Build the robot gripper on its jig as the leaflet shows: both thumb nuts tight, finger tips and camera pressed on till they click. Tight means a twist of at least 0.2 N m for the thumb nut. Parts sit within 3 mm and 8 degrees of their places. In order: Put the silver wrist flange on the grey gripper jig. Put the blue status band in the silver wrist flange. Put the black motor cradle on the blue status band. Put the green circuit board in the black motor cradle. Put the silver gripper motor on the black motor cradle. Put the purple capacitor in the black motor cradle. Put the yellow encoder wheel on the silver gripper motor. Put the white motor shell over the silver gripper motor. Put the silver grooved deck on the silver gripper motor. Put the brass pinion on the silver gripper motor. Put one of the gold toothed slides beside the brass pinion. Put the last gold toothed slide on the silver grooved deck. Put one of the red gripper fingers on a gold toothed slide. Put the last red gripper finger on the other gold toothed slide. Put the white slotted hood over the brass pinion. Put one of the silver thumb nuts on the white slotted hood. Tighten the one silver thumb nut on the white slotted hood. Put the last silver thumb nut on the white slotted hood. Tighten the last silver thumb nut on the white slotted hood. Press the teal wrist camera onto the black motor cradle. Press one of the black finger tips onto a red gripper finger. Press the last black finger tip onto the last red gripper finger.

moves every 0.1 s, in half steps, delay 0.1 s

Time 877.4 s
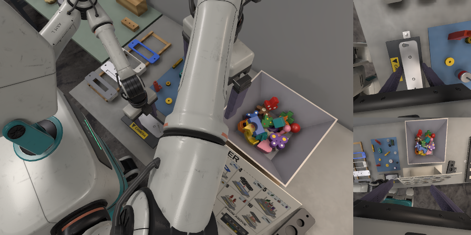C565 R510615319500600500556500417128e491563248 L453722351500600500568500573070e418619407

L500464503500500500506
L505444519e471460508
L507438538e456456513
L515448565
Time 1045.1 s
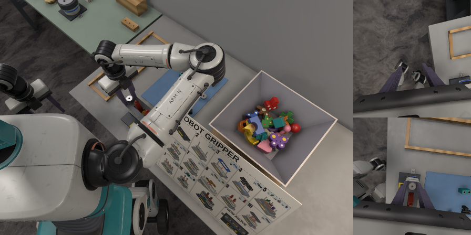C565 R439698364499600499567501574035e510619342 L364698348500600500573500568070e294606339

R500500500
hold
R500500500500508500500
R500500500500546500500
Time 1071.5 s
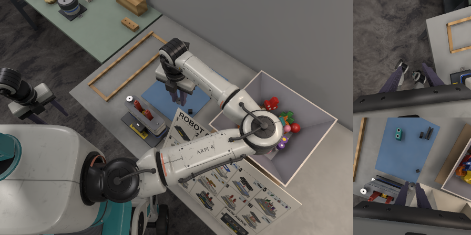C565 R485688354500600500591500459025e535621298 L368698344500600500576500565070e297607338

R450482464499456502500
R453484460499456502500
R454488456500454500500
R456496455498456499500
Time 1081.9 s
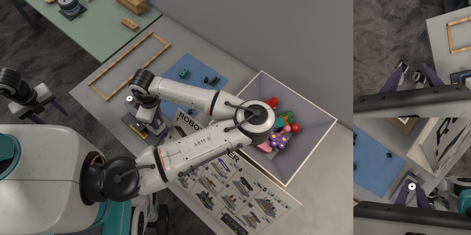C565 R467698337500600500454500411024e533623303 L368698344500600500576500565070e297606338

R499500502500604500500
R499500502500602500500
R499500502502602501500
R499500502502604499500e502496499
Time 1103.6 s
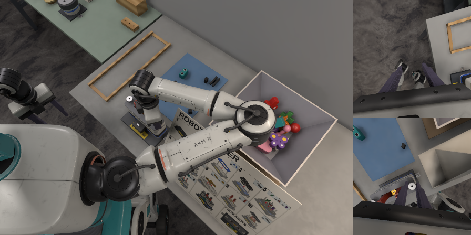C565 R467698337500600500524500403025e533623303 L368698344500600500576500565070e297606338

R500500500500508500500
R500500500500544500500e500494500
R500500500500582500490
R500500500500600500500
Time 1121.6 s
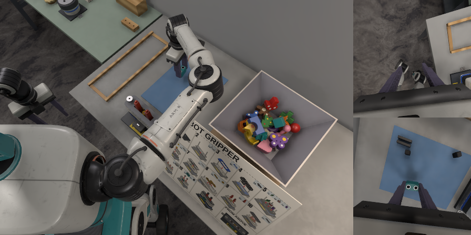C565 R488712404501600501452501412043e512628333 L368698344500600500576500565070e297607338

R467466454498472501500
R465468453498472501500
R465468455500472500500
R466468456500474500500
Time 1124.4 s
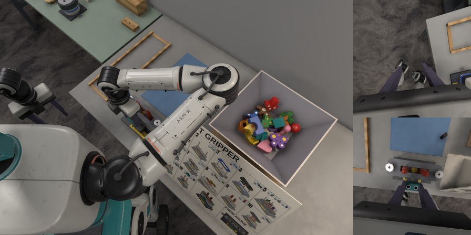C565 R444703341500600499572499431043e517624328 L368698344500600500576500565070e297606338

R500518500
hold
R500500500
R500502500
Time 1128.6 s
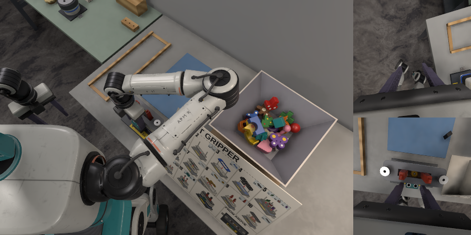C565 R445702343500600500573500431056e518623327 L368698344500600500576500565070e297607338

R502402501
R505400505498504499480e504448486
R520412524498514499500
R538432543500526500500
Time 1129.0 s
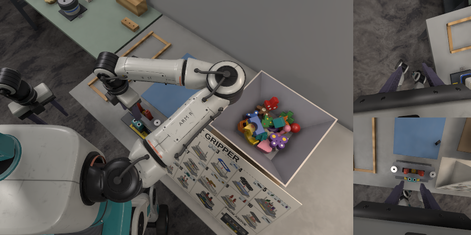C565 R447681345500600500569500428056e519613324 L368698344500600500576500565070e297606338

R554472560500536500500
R564510571501542498500
R567534572499544498500
R570540569501546498500
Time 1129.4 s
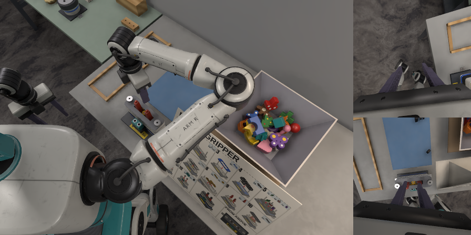C565 R460681360500600499545499411036e523616319 L368698344500600500576500565070e297606338

R576542564502546499500
R579542561502544499500
R582542558502544499500e509512488
R583542554501544498500
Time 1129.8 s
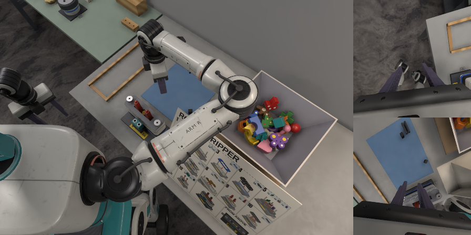C565 R477690373500600499512499401036e526620317 L368698344500600500576500565070e297606338

R583540554502544499500
R583542552502544499500
R584542550502544499500
R583542552502544499500
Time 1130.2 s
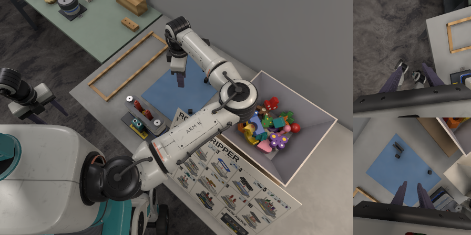C565 R495699385500600499478499403036e526623317 L368698344500600500576500565070e297606338

R583540552501544498500
R581542551501542498500
R572546547502538499500
R560548539502530499500
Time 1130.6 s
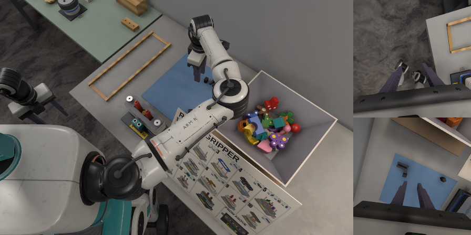C565 R513708396499600499448499415036e522628323 L368698344500600500576500565070e297606338

R535542522502518499500
R510534509
R499520502
R498508501
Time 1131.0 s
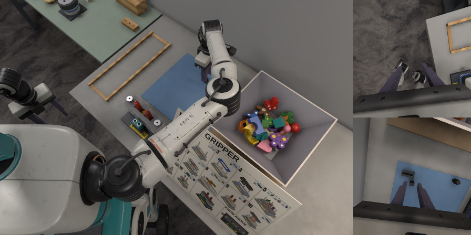C565 R517715399500600500441499419036e519632326 L368698344500600500576500565070e297606338

hold
hold
hold
R499516502
R499528504
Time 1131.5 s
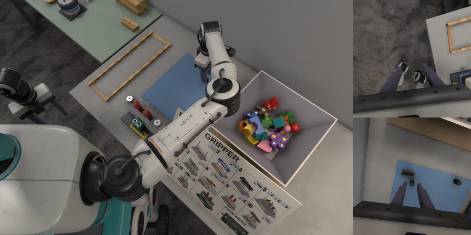C565 R517716399500600500441500419036e520632326 L368698344500600500576500565070e297606338

R498530501
R500524500
R500514500
hold
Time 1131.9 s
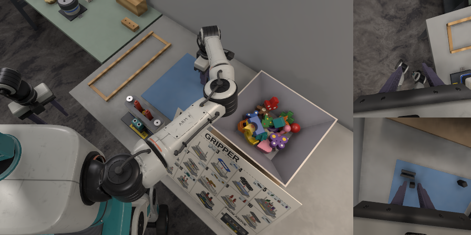C565 R517722399500600500441500419036e518635327 L368698344500600500576500565070e297606338

R500500500
R500500500500500500464
hold
hold
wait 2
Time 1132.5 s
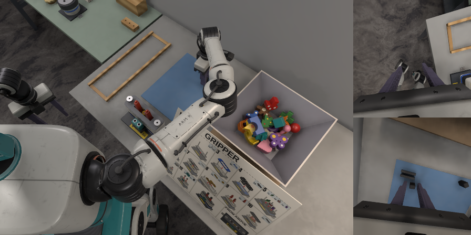C565 R517722399500600500441500419028e518635327 L368698344500600500576500565070e297606338

hold
hold
hold
R499480498
R495462495e510476492
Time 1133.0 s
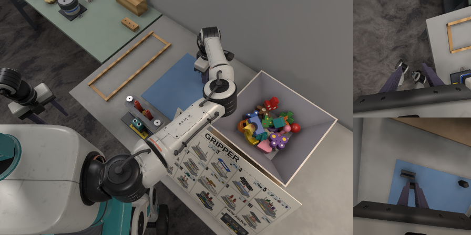C565 R517722399500600500441500419017e519634326 L368698344500600500576500565070e297606338

R483456485500502500500e517468484
R469460471e523472475
R461464462498502499500e525482469
R455468461e521486470
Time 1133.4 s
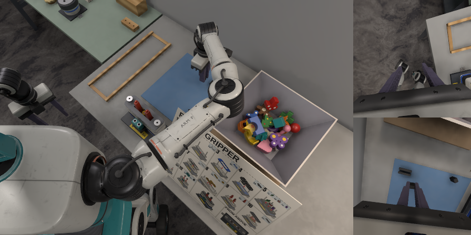C565 R512712395500600500441501420017e523628321 L368698344500600500576500565070e297606338

R455472461498504501500e518488474
R455472461e515484475
R455470459499504502500
R455470459
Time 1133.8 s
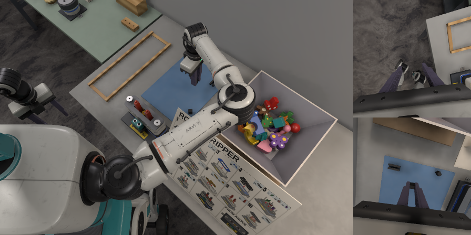C565 R502706386501600500439500421017e527625315 L368698344500600500576500565070e297607338

R455470461498502501500
R455470461498502501500
R455470461500504500500
R457470459
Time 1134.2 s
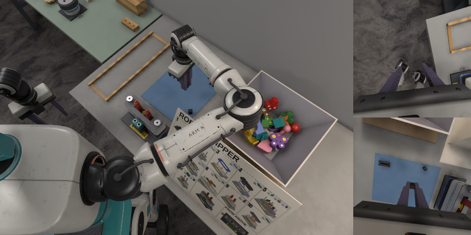C565 R492699377500600500437500422017e530623311 L368698344500600500576500565070e297607338

R457472461498502501500
R457472461498504501500
R455472461
R455470459
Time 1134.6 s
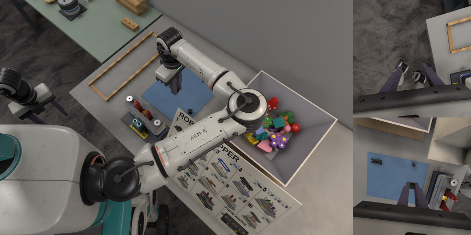C565 R484693369500600500435500424017e530622310 L368698344500600500576500565070e297607338

R455470461499502502500
R455470461498504501500
R455470461498504499500
R455470461
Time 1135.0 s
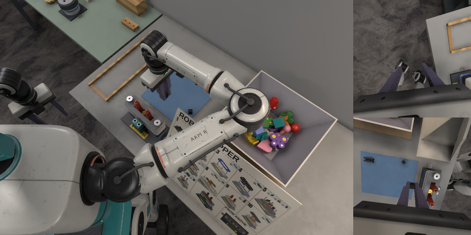C565 R473686359500600500433500425017e530619310 L368698344500600500576500565070e297607338

R455470461499502502500e495476505
R457472459499504502500e492480508
R457480459e491484512
R458490464498502499500
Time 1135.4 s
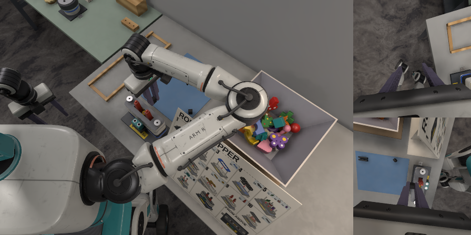C565 R463679350500600501432500427017e528615312 L368698344500600500576500565070e297606338

R473506478
R491522494
R501520498499500502500
R500508500
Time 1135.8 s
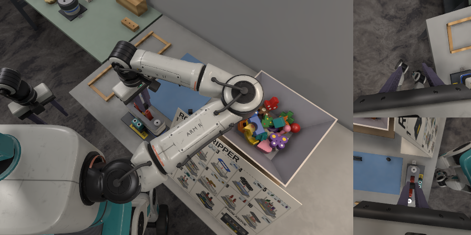C565 R459682346500600500431500427017e527615314 L368698344500600500576500565070e297606338

hold
R500502500
hold
hold
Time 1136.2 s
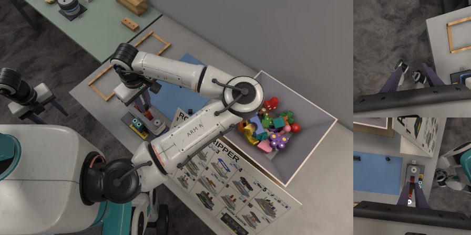C565 R459682345500600500431500428017e527615314 L368698344500600500576500565070e297606338

hold
R498508501
R498514501
R499514502
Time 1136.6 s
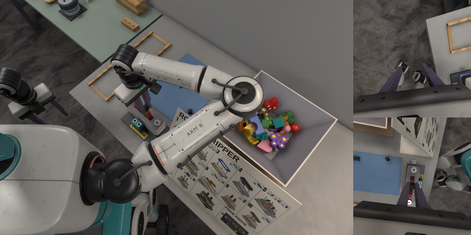C565 R458683346500600500431500427017e527615314 L368698344500600500576500565070e297606338

R500512500
R500512500
R500512500
R500514500
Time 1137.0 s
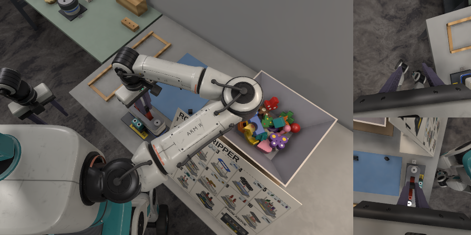C565 R458686346500600500431500428017e527616315 L368698344500600500576500565070e297606338

R500516500
R501518498
R501520498
R500514500
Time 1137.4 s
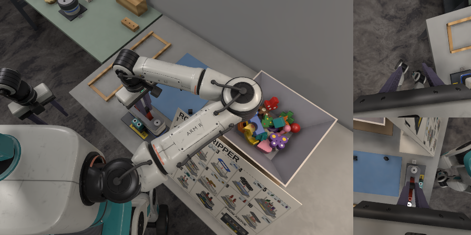C565 R458687346500600500431500428017e527617315 L368698344500600500576500565070e297606338

hold
hold
R501504498
R501496498
R500494500
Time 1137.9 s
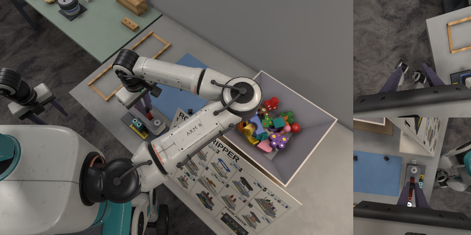C565 R458687346500600500431500428017e527617315 L368699344500600500576500565070e297607338

hold
hold
hold
R500502500
R500506500500500500513
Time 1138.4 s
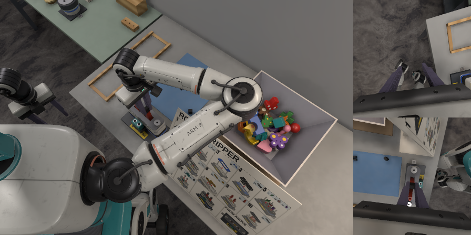C565 R458687346500600500431500427017e527617315 L368698344500600500576500565070e297606338

hold
R500502500
hold
R500500500
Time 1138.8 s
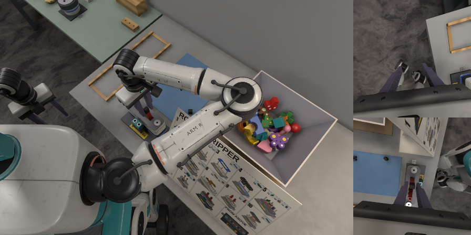C565 R458687346500600500431500428030e527617315 L368698344500600500576500565070e297606338

hold
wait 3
R500484500
R504468501500502500506
R519456507500508500500
